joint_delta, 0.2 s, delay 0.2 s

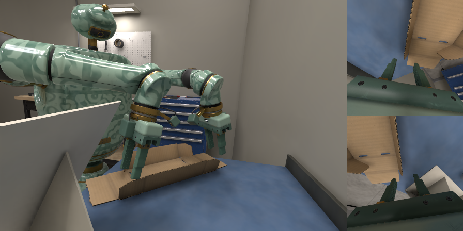R joints 103 19 -100 81 131 -119 21, 532 -132 951, -5 -25 -97, 99 -16 -1, 45. L joints 100 17 -96 67 117 -114 -23, 607 152 951, 9 25 -96, -93 36 1, 45. Torso joints 296. Base. Camera 860 -365 1160, -64 74 -19, 75 66 4

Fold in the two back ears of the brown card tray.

R499496492467510506525500 L498476494446508499531500 B500500500
